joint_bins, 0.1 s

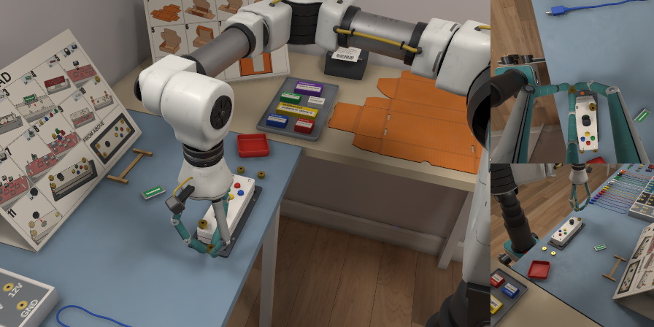R joints 101 13 -93 94 -87 88 -65, 464 100 859, -1 0 -100, 83 -56 -1, 12, tips 0 -12 198, 10 6 199, -12 7 199. Torso joints 255. Base. Camera 197 564 1470, 31 -72 -62, -92 -40 1

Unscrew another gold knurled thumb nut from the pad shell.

126 128 126 128 126 126 173 0 128 128 128 128 128 128 128 128 128 128 128 128 128
